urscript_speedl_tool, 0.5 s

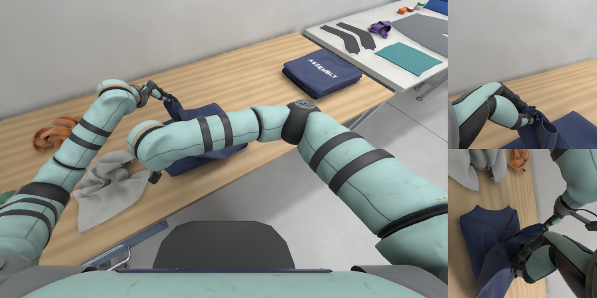R -107 414 273, 46 85 25, -60 9 79, 0, tips 12 26 103, 17 36 103, 3 35 103. L -206 413 471, 56 76 31, 45 3 -89, 0, tips 12 -27 105, 17 -40 105, 3 -40 107. Base. Head 0 53. Camera 1375, 0 85 52, 100 0 0

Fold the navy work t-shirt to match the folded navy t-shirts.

speedl(in_tool([-0.078, -0.035, 0.050, 0.08, 0.01, 0.11]), a=5) # right
rq_move(255) # right
set_thumb([0.000, 0.000, 0.000]) # right
set_index([0.000, 0.000, 0.000]) # right
set_middle([0.000, 0.000, 0.000]) # right
speedl(in_tool([0.099, 0.019, 0.083, -0.10, 0.01, 0.13]), a=5) # left
rq_move(255) # left
set_thumb([0.000, 0.000, 0.000]) # left
set_index([0.000, 0.000, 0.000]) # left
set_middle([0.000, 0.000, 0.000]) # left
set_base([-0.015, 0.033, 0.149])
set_head([0.00, 0.00])
